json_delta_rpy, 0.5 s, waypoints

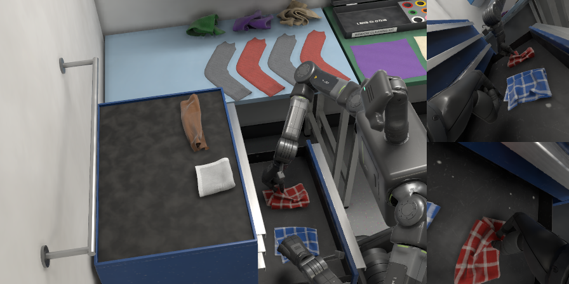R 328 -270 612, -37 13 -92, 86 -31 -39, 0, tips 15 37 125, 17 52 126, 6 45 63, -10 43 56, -22 42 51. L 349 33 654, 9 -36 -93, -25 89 -37, 0, tips 21 -44 81, 17 -47 124, 6 -44 74, -10 -40 66, -22 -39 60. Base. Camera 649 1051 2286, -5 -70 -72, -99 13 -6

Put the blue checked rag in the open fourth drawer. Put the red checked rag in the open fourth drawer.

{"right": {"position": {"x": 13.9, "y": -1.6, "z": 9.4}, "rotation": {"roll": -0.9, "pitch": -3.6, "yaw": 8.0}, "grip": 0.01, "thumb": {"thumb_x": 2.0, "thumb_y": 17.6, "thumb_z": -5.9}, "index": {"index_x": 2.9, "index_y": -16.0, "index_z": -6.1}, "middle": {"middle_x": 0.0, "middle_y": 0.0, "middle_z": -0.1}, "ring": {"ring_x": -0.1, "ring_y": 0.3, "ring_z": -0.2}, "little": {"little_x": 0.6, "little_y": -0.8, "little_z": 0.8}}, "left": {"position": {"x": -0.1, "y": -0.1, "z": 0.0}, "thumb": {"thumb_x": -0.2, "thumb_y": -0.5, "thumb_z": -0.5}, "index": {"index_x": -0.4, "index_y": -1.1, "index_z": 0.7}, "middle": {"middle_x": 0.0, "middle_y": 0.2, "middle_z": 0.3}, "ring": {"ring_x": 0.0, "ring_y": 0.0, "ring_z": -0.1}, "little": {"little_x": 0.1, "little_y": 0.0, "little_z": -0.1}}, "base": {"forward": 0.1, "left": -0.1, "turn_left": 0.0}}
